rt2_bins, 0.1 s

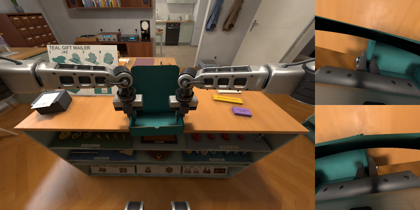R 456 -104 33, 1 0 -100, 5 -100 0, 9. L 447 116 42, 0 0 -100, 5 -100 0, 8. Base. Head 0 42. Camera 123 0 416, 74 0 -67, 0 -100 0

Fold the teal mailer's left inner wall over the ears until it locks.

0 128 128 128 128 128 128 239 128 128 124 128 128 129 242 128 128 128 128 128
